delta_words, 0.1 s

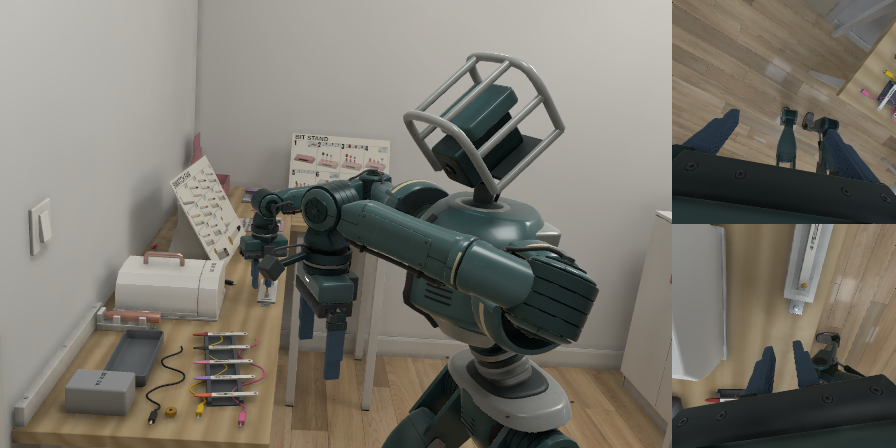R -134 631 1597, 0 100 1, 90 0 43, 24. L 12 434 864, 0 100 0, -32 0 95, 110. Base. Camera 712, 2 28 96, 100 -9 0

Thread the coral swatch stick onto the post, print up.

R left 2 near 56 ccw 10 L right 0 B500500500
